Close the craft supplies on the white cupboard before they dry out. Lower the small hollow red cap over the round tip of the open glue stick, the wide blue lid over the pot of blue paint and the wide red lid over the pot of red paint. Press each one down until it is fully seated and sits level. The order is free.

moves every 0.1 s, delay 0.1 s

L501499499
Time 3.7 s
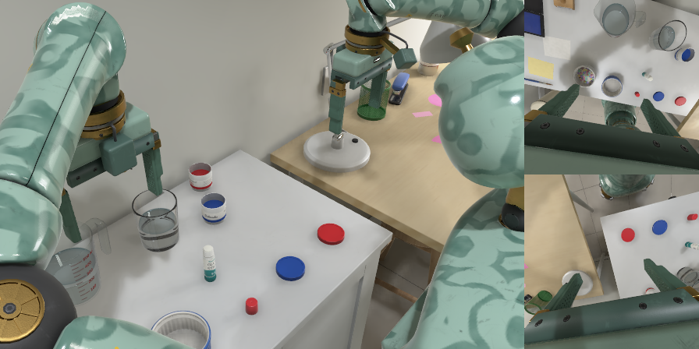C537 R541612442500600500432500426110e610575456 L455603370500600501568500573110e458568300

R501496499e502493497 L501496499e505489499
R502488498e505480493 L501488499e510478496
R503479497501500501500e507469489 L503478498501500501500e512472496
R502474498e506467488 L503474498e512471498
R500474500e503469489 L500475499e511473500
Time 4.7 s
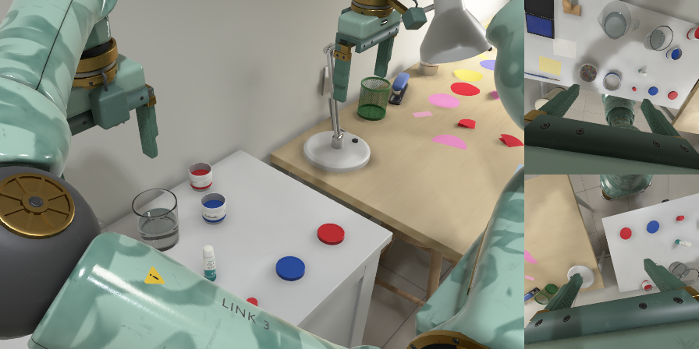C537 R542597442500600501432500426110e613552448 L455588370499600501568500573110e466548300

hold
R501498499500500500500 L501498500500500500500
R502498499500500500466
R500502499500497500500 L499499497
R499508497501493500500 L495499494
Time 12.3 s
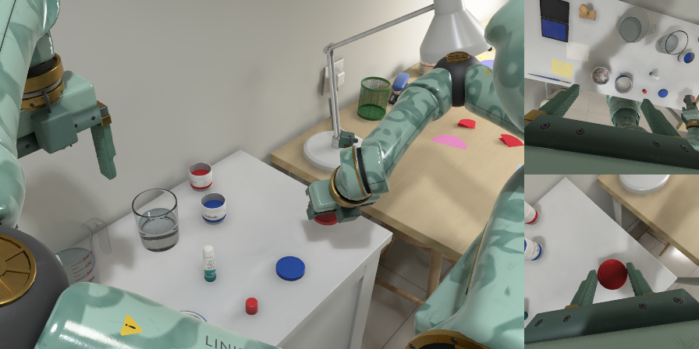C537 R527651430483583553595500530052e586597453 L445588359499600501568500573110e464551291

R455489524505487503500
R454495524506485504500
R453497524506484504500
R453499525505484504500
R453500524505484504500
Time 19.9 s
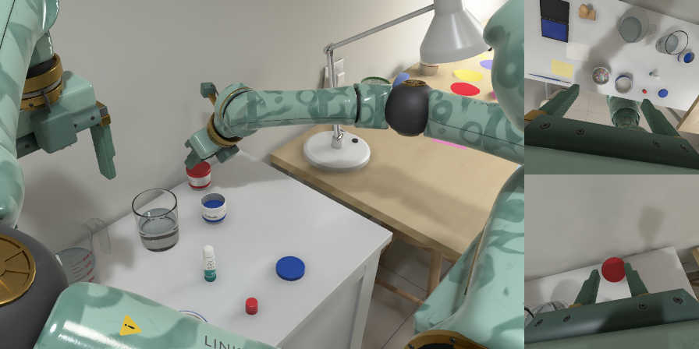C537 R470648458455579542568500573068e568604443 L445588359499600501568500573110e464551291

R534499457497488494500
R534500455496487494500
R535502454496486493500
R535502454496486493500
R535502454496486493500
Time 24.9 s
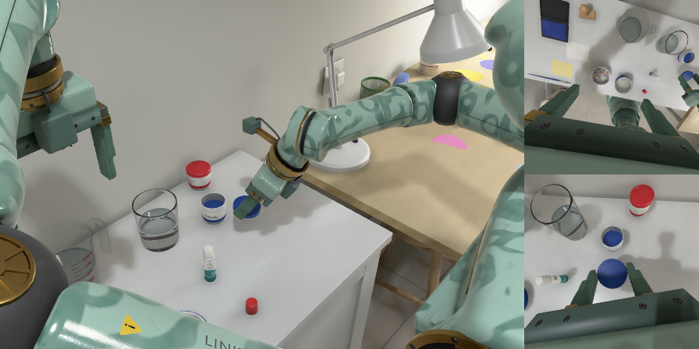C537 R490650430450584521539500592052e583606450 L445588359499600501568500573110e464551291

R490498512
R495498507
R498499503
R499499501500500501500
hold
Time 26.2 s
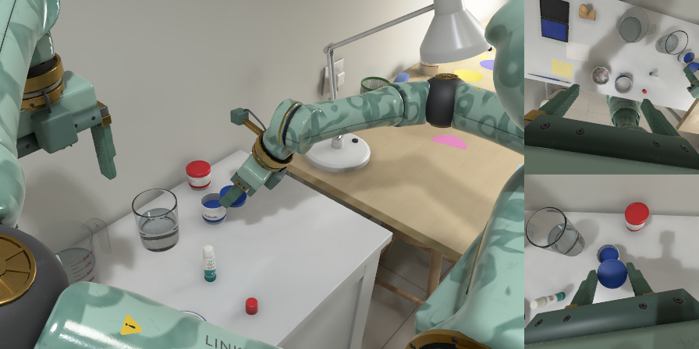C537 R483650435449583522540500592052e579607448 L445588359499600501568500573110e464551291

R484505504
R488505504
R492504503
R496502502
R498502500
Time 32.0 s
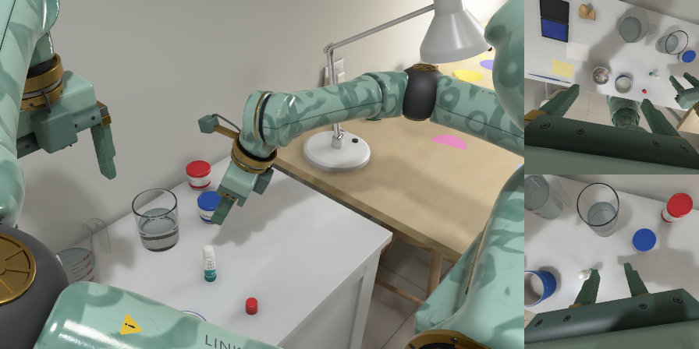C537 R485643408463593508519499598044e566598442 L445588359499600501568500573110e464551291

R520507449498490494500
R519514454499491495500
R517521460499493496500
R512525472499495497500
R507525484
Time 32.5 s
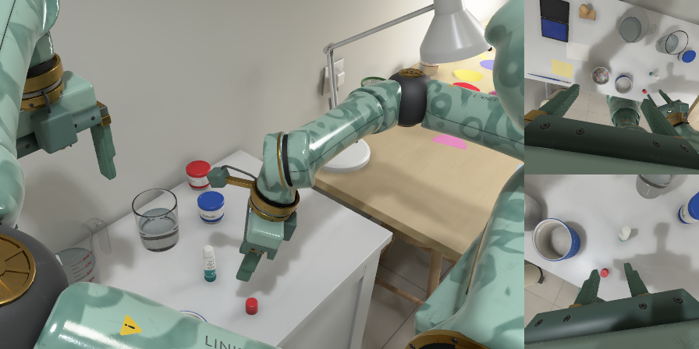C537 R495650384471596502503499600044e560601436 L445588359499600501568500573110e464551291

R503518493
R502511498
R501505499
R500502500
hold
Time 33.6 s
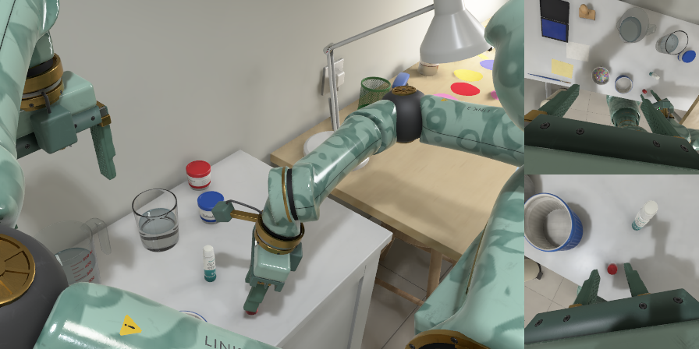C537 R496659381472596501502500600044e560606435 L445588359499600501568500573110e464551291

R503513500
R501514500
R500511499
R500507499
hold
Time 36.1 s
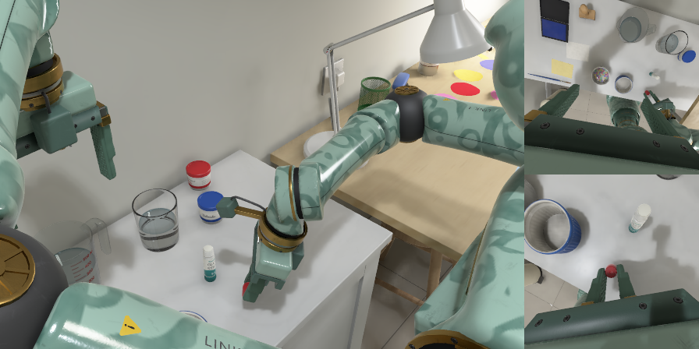C537 R495654384464593502505500600020e563605437 L445588359499600501568500573110e464551291

R486478519501505515500
R485482522501505515500
R486485521501504512500
R488489519501503509500
R492493514501502505500
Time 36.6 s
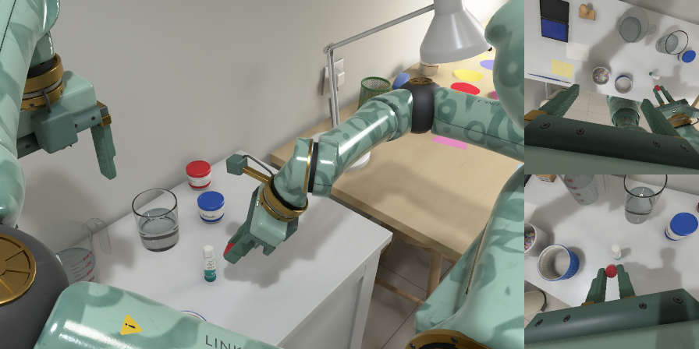C537 R487645395443582507513500599020e569605442 L445588359499600501568500573110e464551291

R496497508
R498498504500500501500
R499499501
hold
hold
hold
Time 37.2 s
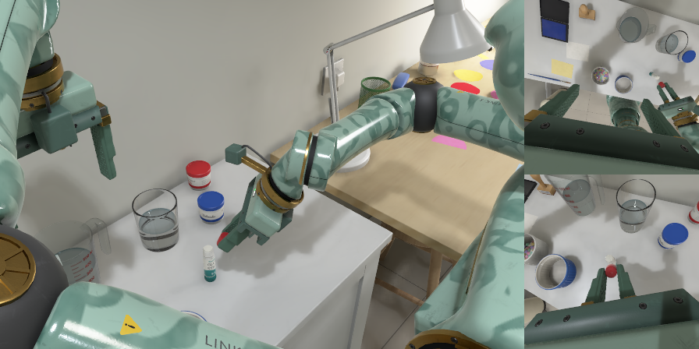C537 R485644397442581508514500599020e570605443 L445588359499600501568500573110e464551291

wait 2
R496500500
R492500500
R490501500
R489502501
R492503500
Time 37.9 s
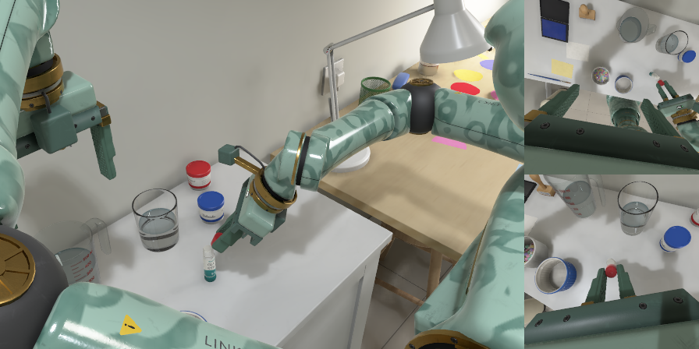C537 R482645398442581508514500599020e567606441 L445588359499600501568500573110e464551291

R496503500
R499503500
R500503500
R500502500
R499501500
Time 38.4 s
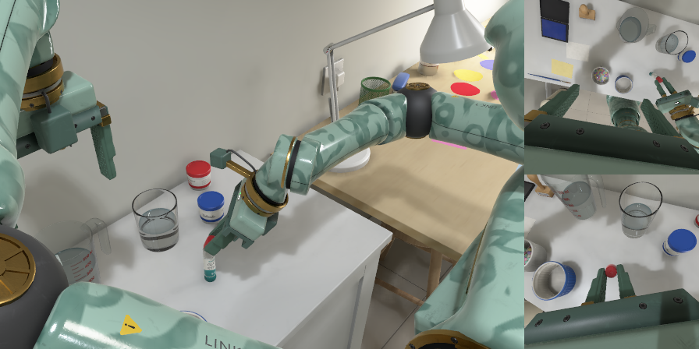C537 R480647398442581508514500599020e567607440 L445588359499600501568500573110e464551291

R498500500500501496500
R497500500499501492500
R497500499499500489500
R498499500499500488500
R500499500498500488500
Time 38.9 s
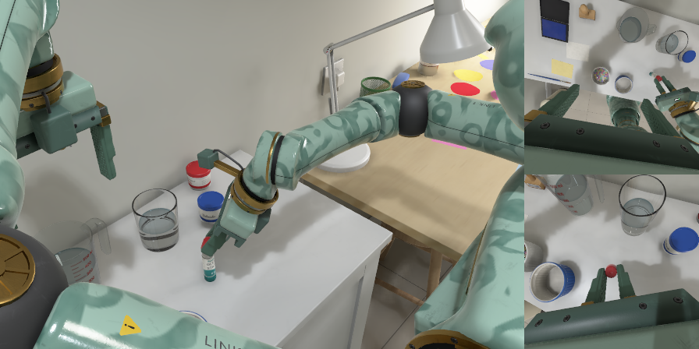C537 R478647398453588507515500599020e561603437 L445588359499600501568500573110e464551291

R500499499498500488500
R500500500498500489500
R499501500498500490500
R500501500499500494500
R501501500500500498500
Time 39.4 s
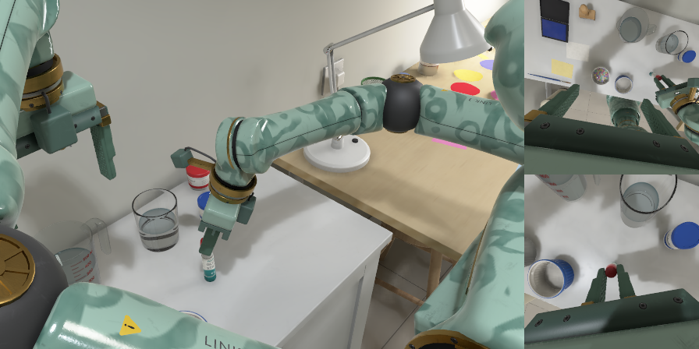C537 R478648398472596504515501599020e556599432 L445588359499600501568500573110e464551291

R502501500
hold
hold
hold
R501502500
R501504500
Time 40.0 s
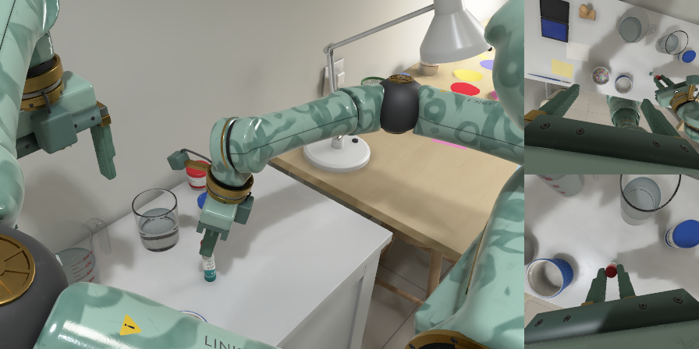C537 R478648398473596504514500599020e556599432 L445588359499600501568500573110e464551291

R501505499
R501505499
R501506500
R501506500
R501508500
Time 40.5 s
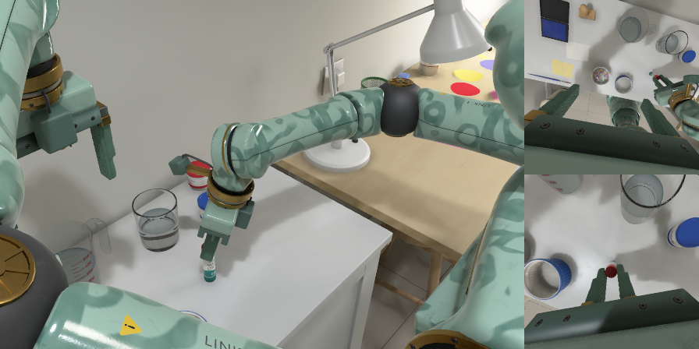C537 R478650398472596504514500599020e556601432 L445588359499600501568500573110e464551291

R500510500
R500511500
R500511500
hold
hold
R501505500
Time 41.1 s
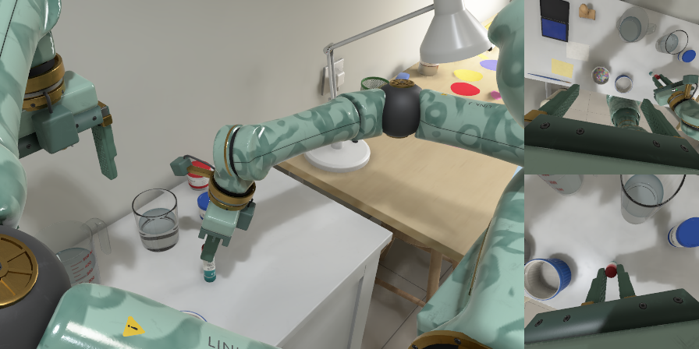C537 R478651398471596504514500599020e556601432 L445588359499600501568500573110e464551291

R501500500500500498524
R500499500
hold
hold
R501498500
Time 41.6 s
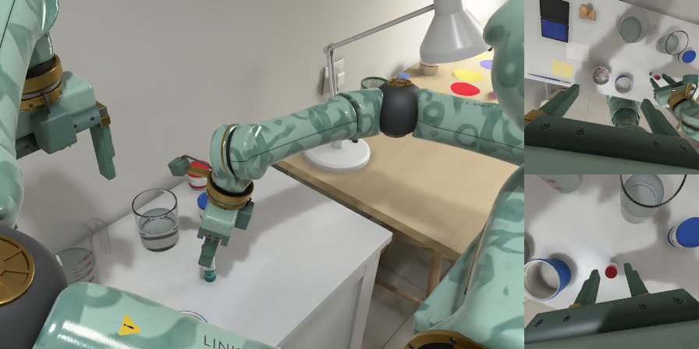C537 R478651398473596504514500599044e556600432 L445588359499600501568500573110e464551291

R500494500
R500489500
R501480499
R504472499500500500536
R513466498
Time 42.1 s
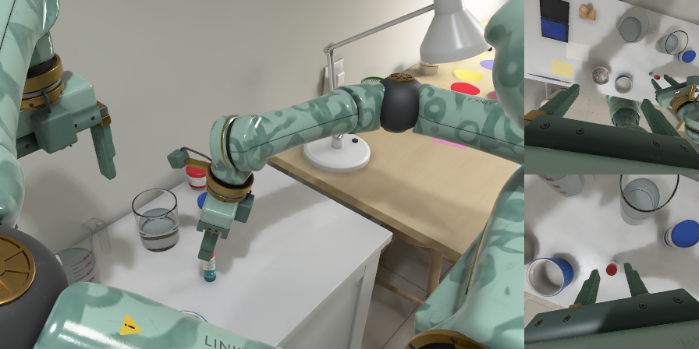C537 R478644398473596504514500599044e556595433 L445588359499600501568500573110e464551291

R523464497
R533468496
R539474494
R539480494
R536484495
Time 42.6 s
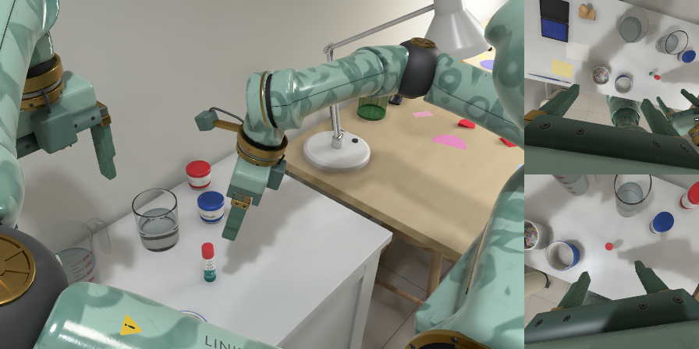C537 R494627396472596504514500599080e565583441 L445588359500600501568500573110e464551291

R531487496
R524490497
R516494497
R510496498499500500500
R505498499
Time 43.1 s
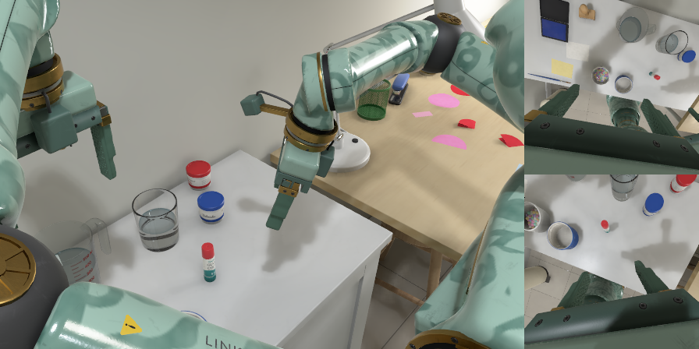C537 R507622394473596504514500599080e572578445 L445588359500600501568500573110e464551291

hold
hold
hold
hold
hold
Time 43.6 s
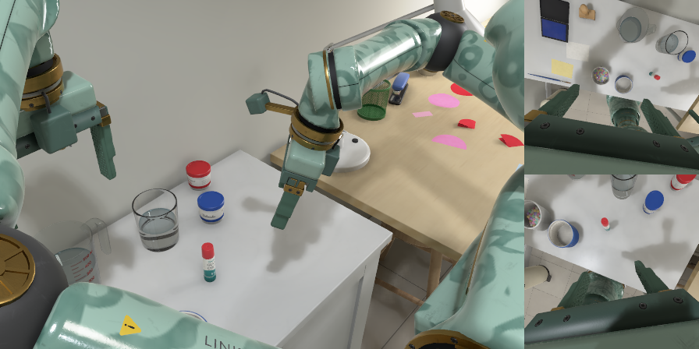C537 R508622394473596504514500599080e572577445 L445588359499600501568500573110e464551291

hold
hold
hold
hold
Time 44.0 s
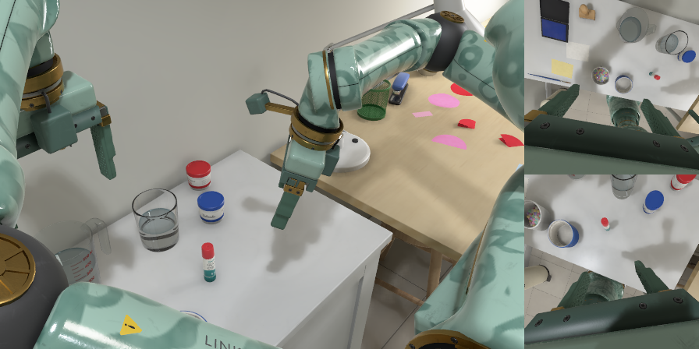C537 R508622394473596504514500599080e572577445 L445588359499600501568500573110e464551291

hold
hold
hold
hold
hold
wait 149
done
